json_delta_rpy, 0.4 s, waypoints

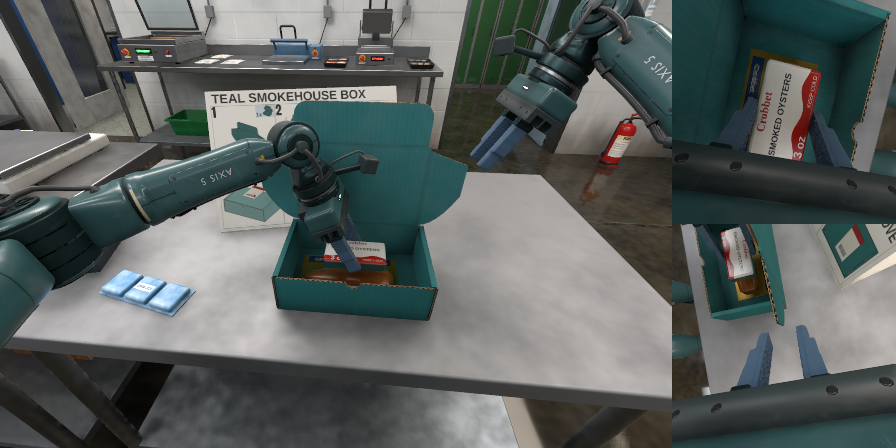R 599 -192 214, -1 48 -88, 100 1 -1, 28. L 517 11 69, 0 -43 -90, -100 0 0, 57. Base. Head 5 36. Camera 117 7 412, 81 7 -58, 8 -100 0

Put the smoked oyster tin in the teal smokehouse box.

{"right": {"position": {"x": -0.1, "y": 0.1, "z": 0.0}}, "left": {"position": {"x": -0.2, "y": 0.9, "z": -28.3}, "rotation": {"roll": -0.1, "pitch": 0.0, "yaw": 0.2}, "grip": 0.65}, "base": {"forward": -0.1, "left": 0.1, "turn_left": 0.0}}
